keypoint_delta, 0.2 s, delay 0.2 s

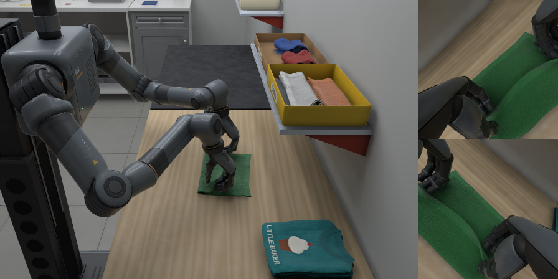R 19 745 986, -38 92 3, 92 38 4, 20, tips 16 28 124, 25 65 125, 6 66 125, -14 65 121. L 42 746 1173, -38 92 3, -91 -38 17, 19, tips 17 -29 123, 25 -64 124, 6 -65 124, -14 -65 121. Base. Camera 782, 0 51 86, 100 0 0

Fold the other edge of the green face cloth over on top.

R492494501539520495552506496t500499500i500502500m500501500r500503500 L491494501537520497550508495t500502500i500497500m500497500r500498500 B500500500
